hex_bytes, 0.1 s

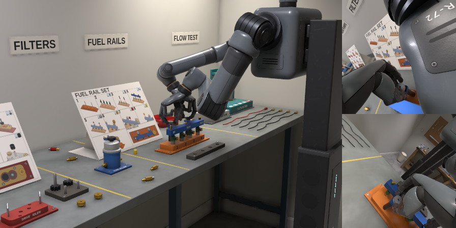R 75 421 1902, 0 100 -1, 93 0 -38, 19, tips 17 30 123, 25 66 125, 6 64 125, -13 40 66. L -2 420 1799, 0 100 0, 100 0 7, 22, tips 17 -25 124, 25 -65 124, 6 -63 125, -13 -40 67. Base. Camera 544, 0 21 98, 100 0 0

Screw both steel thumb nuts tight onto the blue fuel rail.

804805804807804A74F7E8008008007F97F07F88008008008008008008027F88057FE7F7A7BF448037D77F880180E7F98008008008038007E8800800800
